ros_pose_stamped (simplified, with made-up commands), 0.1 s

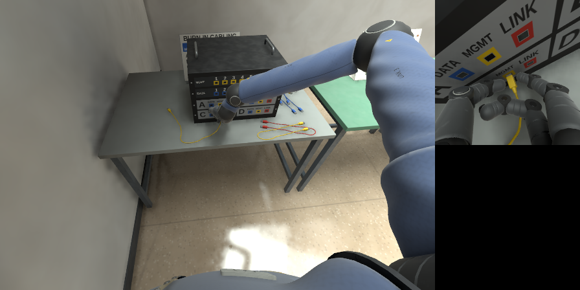R 936 -124 865, 71 3 -70, -39 -82 -43, 0, tips 0 -15 169, 15 27 178, -15 -25 119. Base. Head -7 49. Camera 135 -15 1564, 64 -8 -76, -13 -99 0
pose: {position: {x: 0.9357, y: -0.1243, z: 0.8650}, orientation: {x: -0.881, y: 0.273, z: -0.364, w: 0.129}}
gripper: {position: 0.0000}
thumb: {thumb_x: 0.0000, thumb_y: -0.0149, thumb_z: 0.1689}
index: {index_x: 0.0152, index_y: 0.0269, index_z: 0.1778}
middle: {middle_x: -0.0152, middle_y: -0.0251, middle_z: 0.1190}
base: {forward: 0.0000, left: 0.0000, turn_left: 0.000}
head: {pan: -0.126, tilt: 0.862}

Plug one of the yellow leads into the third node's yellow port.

pose: {position: {x: 0.9310, y: -0.1243, z: 0.8636}, orientation: {x: -0.872, y: 0.287, z: -0.379, w: 0.116}}
thumb: {thumb_x: 0.0000, thumb_y: -0.0146, thumb_z: 0.1689}
index: {index_x: 0.0152, index_y: 0.0275, index_z: 0.1775}
middle: {middle_x: -0.0152, middle_y: -0.0252, middle_z: 0.1187}
